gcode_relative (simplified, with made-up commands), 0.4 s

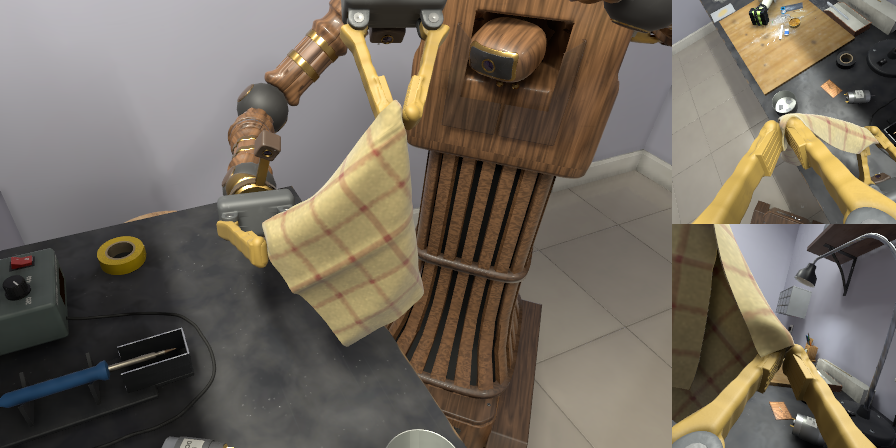R 651 -175 920, 78 55 29, 57 -82 0, 1. L 595 -70 1063, 66 31 -68, 42 -91 0, 2. Camera 997 23 1261, -74 -27 -62, -36 93 2

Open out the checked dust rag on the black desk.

T1 G91 G1 X0.0 Y0.0 Z0.0 A0.0 B0.0 C0.0 S0.0
T2 G91 G1 X0.0 Y0.0 Z0.0 A0.0 B0.0 C0.0 S0.0
